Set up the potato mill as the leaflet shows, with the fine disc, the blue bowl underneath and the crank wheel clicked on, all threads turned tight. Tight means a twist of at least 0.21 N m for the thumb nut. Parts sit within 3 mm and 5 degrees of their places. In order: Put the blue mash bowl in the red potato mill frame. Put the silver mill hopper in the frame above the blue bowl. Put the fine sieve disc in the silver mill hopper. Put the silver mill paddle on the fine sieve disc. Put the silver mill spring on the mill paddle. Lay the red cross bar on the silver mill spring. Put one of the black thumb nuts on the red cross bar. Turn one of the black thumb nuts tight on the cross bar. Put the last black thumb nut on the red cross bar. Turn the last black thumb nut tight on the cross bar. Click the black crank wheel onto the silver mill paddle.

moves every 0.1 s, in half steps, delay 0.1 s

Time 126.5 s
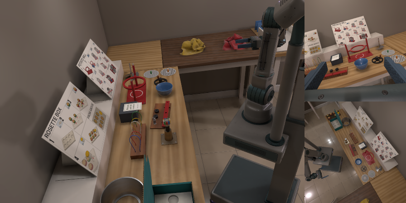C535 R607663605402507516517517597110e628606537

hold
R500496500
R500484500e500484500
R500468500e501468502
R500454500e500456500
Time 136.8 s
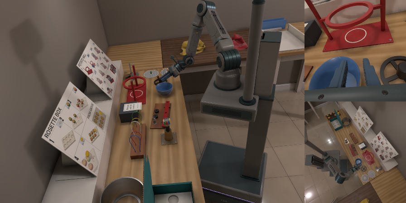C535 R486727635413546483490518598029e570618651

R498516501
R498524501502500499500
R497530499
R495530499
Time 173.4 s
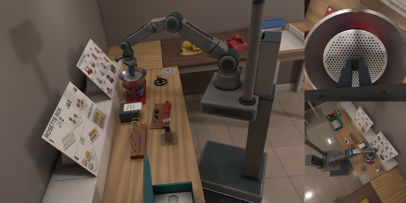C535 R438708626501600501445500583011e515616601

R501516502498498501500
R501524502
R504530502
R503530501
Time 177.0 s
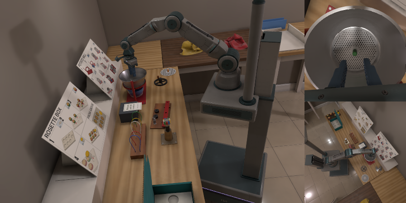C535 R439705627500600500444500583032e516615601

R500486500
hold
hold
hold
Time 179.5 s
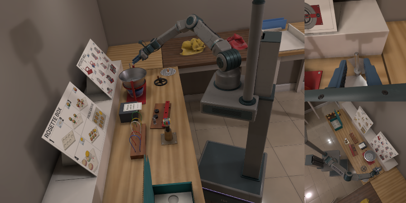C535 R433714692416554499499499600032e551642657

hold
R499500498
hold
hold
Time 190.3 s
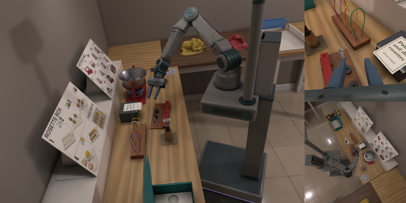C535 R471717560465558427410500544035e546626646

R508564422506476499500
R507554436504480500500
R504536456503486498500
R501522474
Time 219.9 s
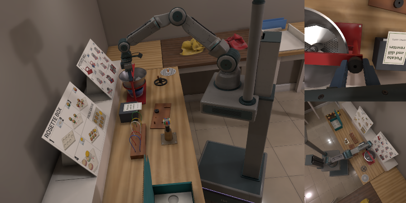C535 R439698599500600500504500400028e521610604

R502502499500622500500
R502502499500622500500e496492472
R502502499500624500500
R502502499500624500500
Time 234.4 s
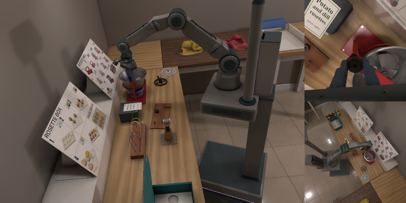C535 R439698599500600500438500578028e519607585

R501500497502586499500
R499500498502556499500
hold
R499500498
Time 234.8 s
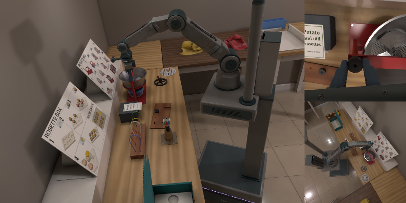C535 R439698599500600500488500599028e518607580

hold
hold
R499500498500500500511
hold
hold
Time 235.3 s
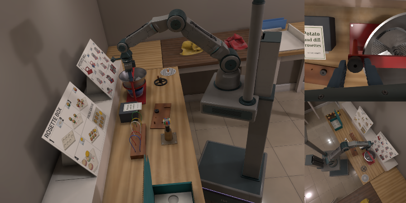C535 R439698598500600499489501599039e518607580

hold
R501500502502486499500
R500500500500464500500
R500500500500434500500
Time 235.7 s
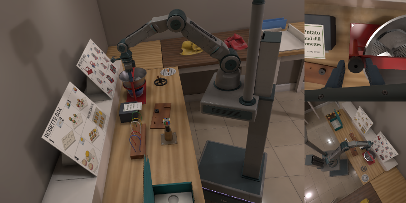C535 R439699598500600500482500598039e518607580

R501500502500404500500e506496531
R501500502500384500500
R501500502499378498500
R500500500499378498500
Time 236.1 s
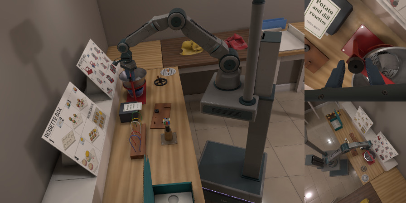C535 R439699598500600500423500564039e519607585

R500500500499378498500
R500500500498378501500
R500500500498378501500
R500500500499378498500
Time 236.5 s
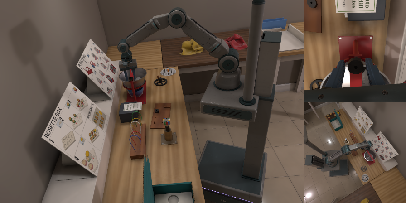C535 R439699598500600500402500482039e520607591

R500500500499376498500e503510537
R500500500500376500500
R501500502500378500500
R502500499500378500500
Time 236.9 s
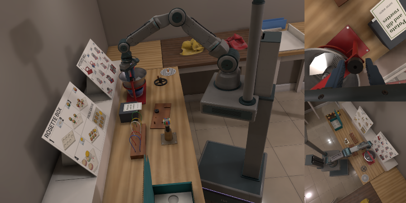C535 R439699598500600500451500413039e521608598

R500500500499378498500
R501500502499378498500e502516538
R500500500500378500500
R500500500500378500500
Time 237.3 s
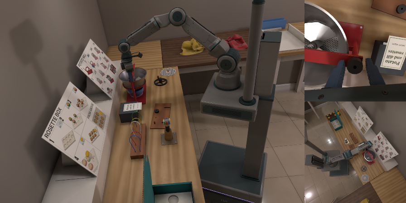C535 R439699598500600500535500406039e521611605

R500500500500378500500
R500500500500378500500
R500500500500378500500
R500500500500378500500e501524537
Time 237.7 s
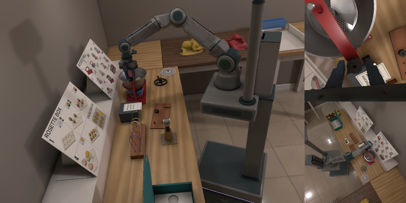C535 R439699598500600500594500466039e522614611

R500500500500378500500
R501500502500390500500
R500500500499414498500
R500500500500444500500
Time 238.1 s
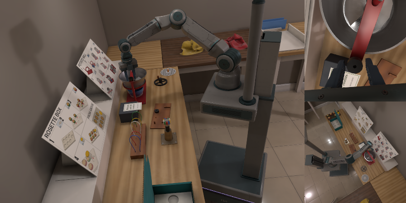C535 R439698598500600501589500545039e522618618

R500502500500474500500
R500500500500494500461
hold
hold
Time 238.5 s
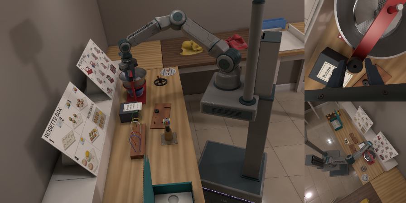C535 R439699598500600500580500560028e522620619

hold
R500500500500514500500
R500500500500536500500
R500500500500566500500
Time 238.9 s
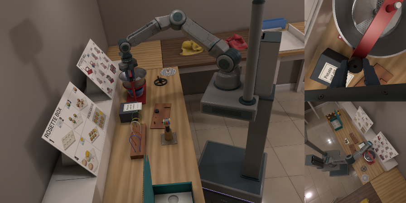C535 R439699598500600500584500555028e522619619

R500500500500596500500
R500500500500616500500e500482477
R503500501500622500500
R503500501500622500500
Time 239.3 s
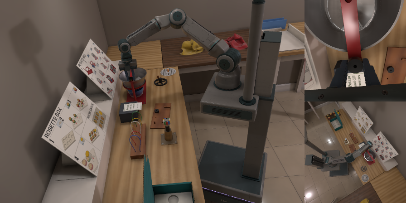C535 R439699598500600500599500488028e522616615

R503500501500622500500
R503500501502622499500
R503500501502624499500
R503500501502624499500e499486470
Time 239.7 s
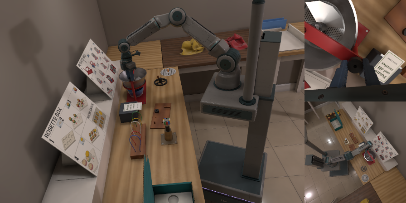C535 R439699598500600500555500417028e521612608

R503500501502622499500
R503500498502622499500
R503500498502622499500
R503500498502622499500
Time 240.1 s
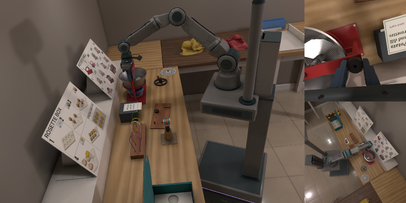C535 R439699599500600500471500404028e521610602

R503500498502622499500
R503500498502622499500
R503500498502622499500e496496470
R503500498502624499500
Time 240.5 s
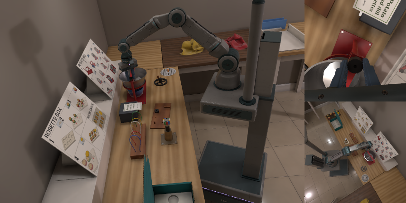C535 R439699599500600500408499460028e520607595

R503500498502624499500
R503500498502622499500
R501500497502622499500
R501500497500622500500
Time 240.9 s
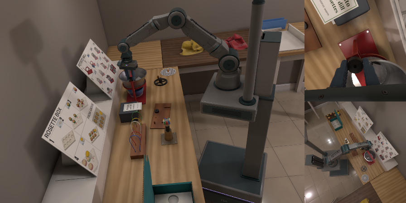C535 R439699599500600500411500545028e519607588

R501500497500622500500
R501500497500610500500e495500475
R501500497500586500500
R501500497500556500500
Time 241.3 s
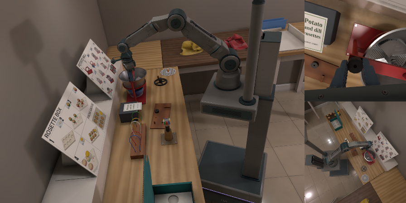C535 R439699599500600500471500596028e518607582

R501500497500526500500
hold
hold
R502500499500498500511
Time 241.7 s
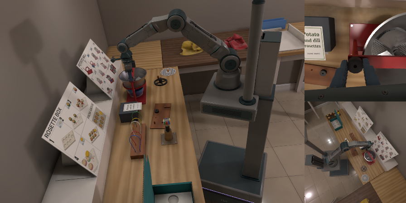C535 R439699599500600500489500599028e518607580

hold
hold
R500500500
R500500500500496500500
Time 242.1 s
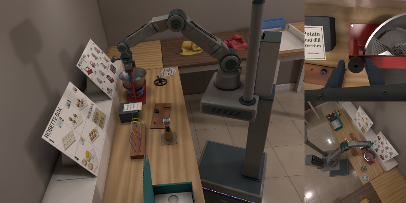C535 R439699598500600500488500599039e518607580

R500500500500476500500
R500500500500450500500
R501500502500418500500
R501500502500394500500
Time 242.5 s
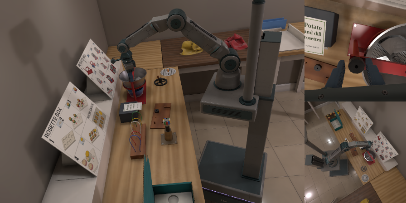C535 R439699598500600500465500594039e518607581

R500500500499382498500
R500500500499380498500
R500500500499380498500
R500500500500380500500e506502538
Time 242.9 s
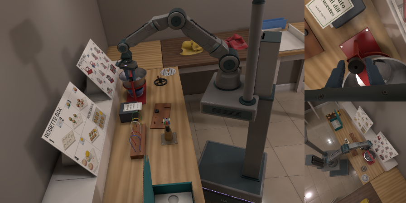C535 R439699598500600500407500537039e519607587

R500500500500380500500
R499500503500380500500
R500500500499380498500
R500500500499380498500
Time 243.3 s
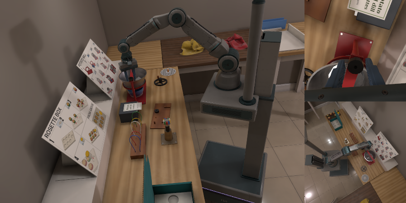C535 R439699599500600501411500454039e520607594

R500500500499380498500
R501500502500380500500
R500500500500380500500
R500500500499380498500e503516537
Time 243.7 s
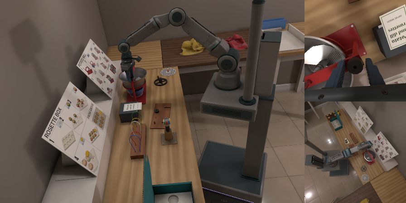C535 R439699598500600501476501403039e521609600

R500500500499380498500
R501500502500380500500
R502500499500380500500
R500500500499380498500
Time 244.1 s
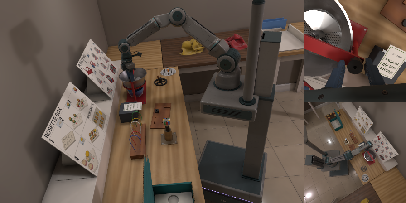C535 R439699598500600501558501419039e521612607

R498500501499380498500
R500500500498384501500e501520534
R502498499498404501500
R503500501500430500500
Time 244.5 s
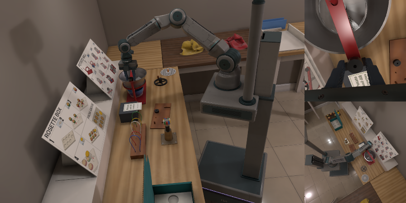C535 R439699598500600500599500488039e522615613

R500500500500462500500
R499500498500486500461
R500500500
hold
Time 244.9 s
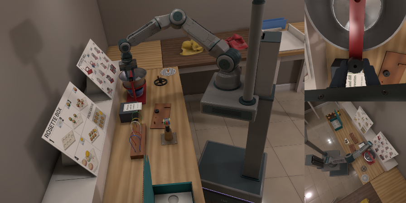C535 R439699598500600500599500512028e522617616

hold
R503500501500504500500
R502500499500526500500
R502500499500552500500
R502500499500584500500
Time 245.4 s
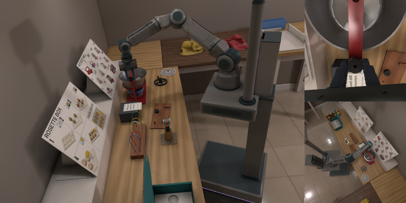C535 R439699598500600500600500506028e522616615

R503500501500610500500e496486477
R503502501500622500500
R503502501500626500500
R503502501500626500500
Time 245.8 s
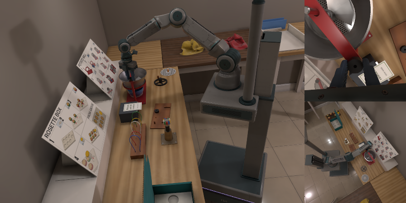C535 R439699598500600500580500440028e522614611

R503502501502626499500
R502502499502626499500
R503502498502626499500
R503502498502626499500e497490471
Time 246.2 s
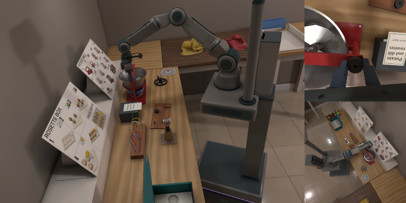C535 R439699599500600500505500400028e521610603

R503502498502626499500
R503502498502626499500
R503502498502626499500
R503502498502626499500
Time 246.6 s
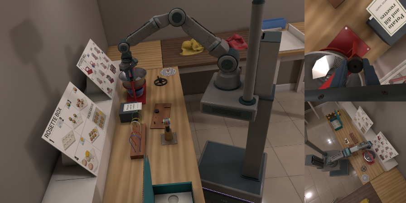C535 R439699599500600500426500433028e520608597

R503502498502626499500
R503502498502626499500
R503502498502624499500
R502502499502614499500
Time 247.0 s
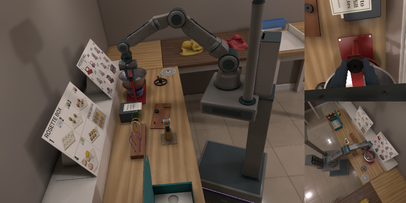C535 R439699599500600500401500515028e519607590

R501502497500604500500
R501502497500592500500e498500480
R501502497500582500500
R501500497502576499500
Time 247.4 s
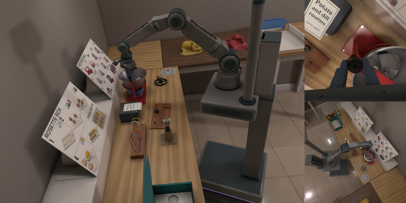C535 R439699599500600500437500578028e518607585

R501500497502572499500
R501500497500560500500
R501500497501546502500
R501500497501528502500
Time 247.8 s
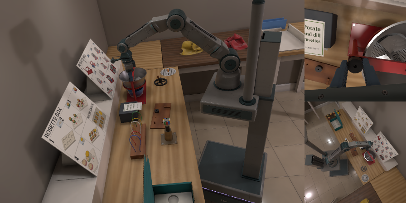C535 R439699599500600500480500598028e518607581

hold
hold
hold
R502500499
hold
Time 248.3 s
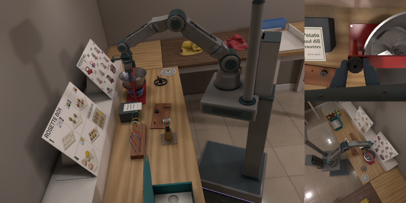C535 R439699599500600500491500600028e518607580

R502500499500502500514
hold
hold
hold
R500498500
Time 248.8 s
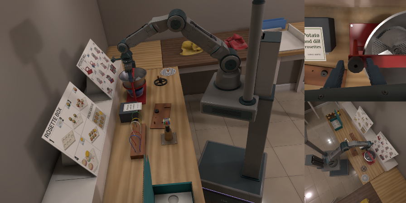C535 R439699598500600500491500600042e518607580

R500496500
R500492500
R500482500
R500470500
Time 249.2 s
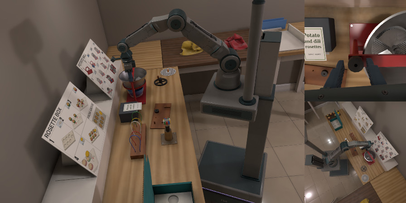C535 R439698598500600500492500600042e518607580

R500462500
R500462500
R498470501
R500480500
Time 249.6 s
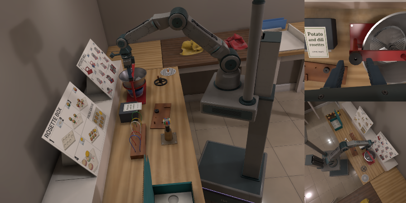C535 R439691598500600500492500600042e520605579

hold
hold
hold
R507498496500492500500
R516498488500482500500
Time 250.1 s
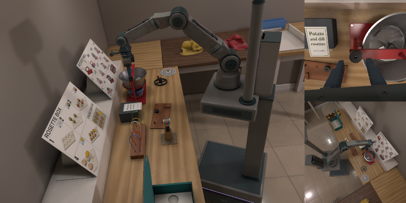C535 R439689598500600500492500600042e520604579

R531498477499466498500
R545500467501452497503
R558506457500438500500
R568516449500428500500
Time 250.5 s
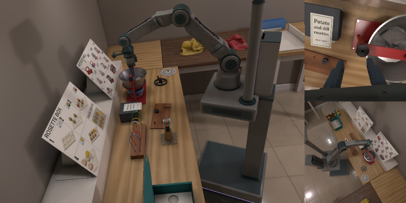C535 R445689594501600500470500595045e525600579

R569534448499422498500
R565550448499422498500
R559566450499422498500e517488509
R554576450499422498500
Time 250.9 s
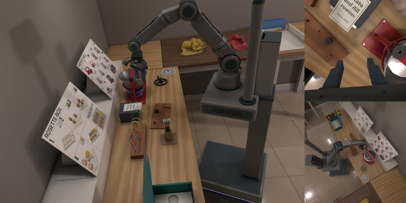C535 R458695584500600500425500567045e533593577

R546588452497424499500
R542596453497426499500
R538602455500432500500
R535602457500438500500
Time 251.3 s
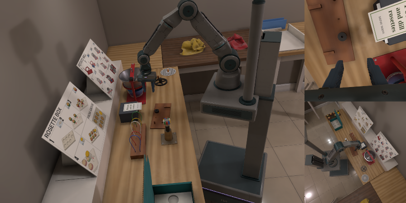C535 R468713574501600500402501518045e531594579

R528592461500448500500
R521578469498460501500
R516556479500476500500
R507534489500486500500
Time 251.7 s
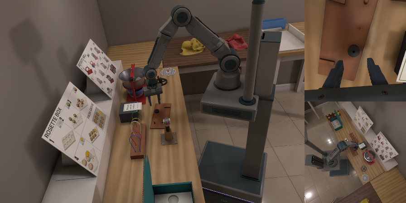C535 R474732566500600500402500480045e523602577

R503514494
hold
hold
hold
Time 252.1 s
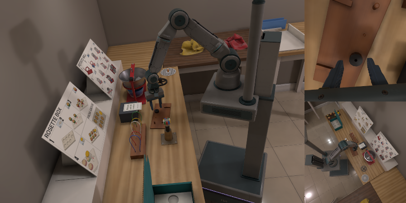C535 R475737564500600500404501474045e520604576

R498502501500504500500
R498504501500508500500
R499508503500516500500
R499512503498522501500
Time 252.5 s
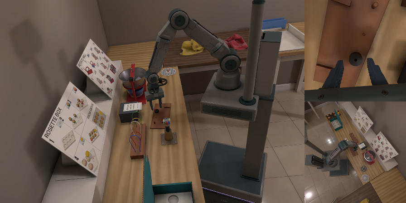C535 R475737564500600500403501476045e520604576

R499518503498524501500
R498522501500522500500
R498522501500514500500
R498520501500506500500
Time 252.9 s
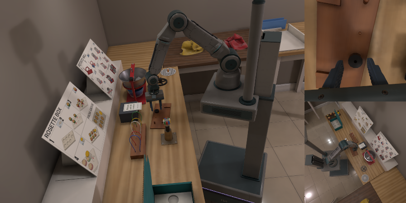C535 R475740565500600500400500492045e518606574

R499514503
R500510500
hold
hold
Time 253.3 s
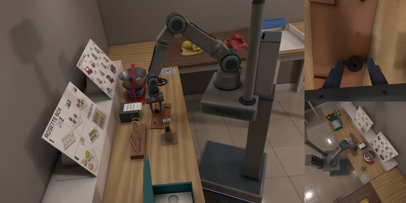C535 R475744565500600500400500494045e516608574

hold
R500500500500500500460
R500500500500500500460
R500500500500500500472
